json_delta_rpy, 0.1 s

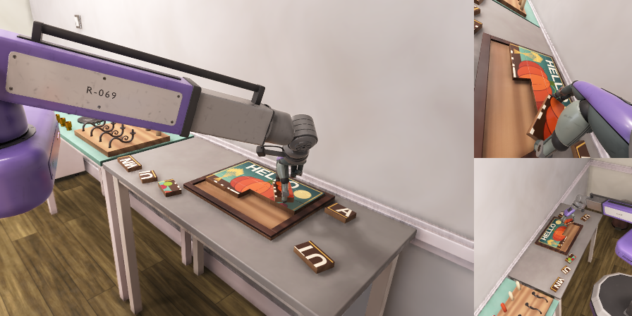R 677 81 809, 0 -1 -100, 41 91 -1, 86, tips 15 -1 122, 24 100 120, 6 99 123, -8 28 65, -17 31 57. Base. Camera 230 -632 1258, 36 84 -40, 92 -39 2

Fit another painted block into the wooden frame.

{"arm": {"position": {"x": -7.4, "y": 9.5, "z": -0.9}, "rotation": {"roll": -0.1, "pitch": 0.0, "yaw": 6.6}, "grip": 0.76}}
